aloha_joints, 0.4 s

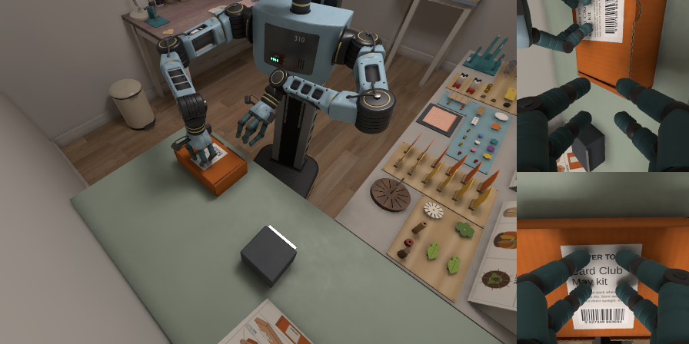R joints 79 32 -82 86 -102 91 -20, 527 -131 85, 4 -2 -100, -28 -96 0, 22, tips 19 -19 131, 19 19 131, -19 20 131, -19 -19 131. L joints 87 27 -102 134 -151 86 -84, 420 -12 143, 73 -24 -64, -61 19 -77, 22, tips 18 19 132, 19 -19 131, -19 -19 131, -19 19 131. Torso joints 658. Base. Camera 921 295 752, -52 -27 -81, -46 89 0
[1.525, 0.464, -1.772, 2.344, -2.640, 1.500, -1.459, 0.20, 0.018, 0.019, 0.132, 0.019, -0.019, 0.131, -0.019, -0.019, 0.131, -0.019, 0.019, 0.131, 1.384, 0.557, -1.439, 1.509, -1.776, 1.580, -0.349, 0.19, 0.019, -0.019, 0.131, 0.019, 0.019, 0.131, -0.019, 0.020, 0.131, -0.019, -0.019, 0.131, 0.658, 0.000, 0.000, 0.000]

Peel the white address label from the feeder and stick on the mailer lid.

[1.529, 0.476, -1.771, 2.356, -2.636, 1.505, -1.460, 0.19, 0.018, 0.019, 0.132, 0.019, -0.019, 0.132, -0.019, -0.019, 0.131, -0.019, 0.020, 0.131, 1.393, 0.590, -1.430, 1.619, -1.761, 1.613, -0.275, 0.19, 0.019, -0.019, 0.131, 0.019, 0.019, 0.131, -0.019, 0.018, 0.131, -0.019, -0.019, 0.131, 0.657, 0.000, 0.000, 0.000]
